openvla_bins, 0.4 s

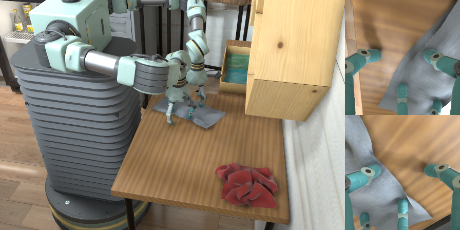R 20 1 1347, 0 79 62, -100 -1 2, 75, tips 0 -45 146, 39 23 146, -39 23 146. L 95 -69 1436, 0 79 61, 48 54 -69, 74, tips 0 45 147, 39 -23 147, -39 -23 147. Base. Camera 846, 0 -79 -62

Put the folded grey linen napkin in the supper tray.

128 128 128 128 128 128 126 128 131 128 124 126 128 131 126 128 128 128 128 128 128 128 125 128 125 128 124 130 127 131 129 127 128 128 128
